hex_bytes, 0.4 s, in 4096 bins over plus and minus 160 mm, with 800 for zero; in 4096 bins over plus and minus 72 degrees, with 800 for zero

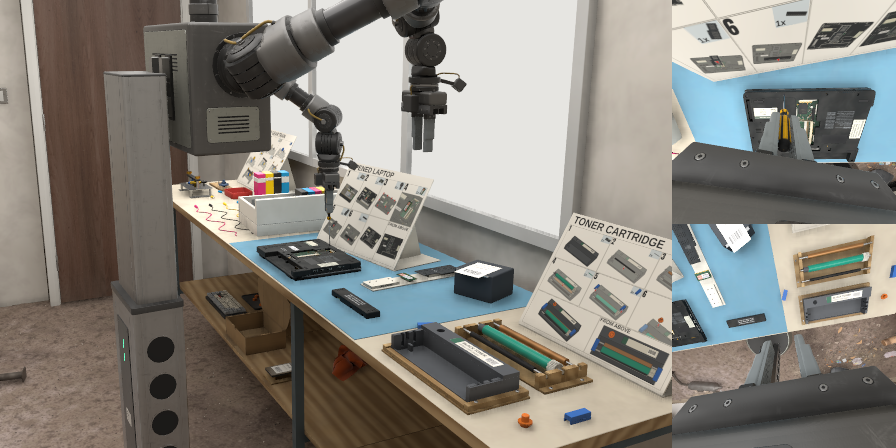R 194 216 1611, 0 100 0, 48 0 -88, 30. L -22 501 2244, 0 100 0, 21 0 -98, 14. Base. Camera 1457, 0 24 97, 100 0 0

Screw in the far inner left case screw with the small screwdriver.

800800800800800800BA67FC7F68018037FFD76FFF800800800
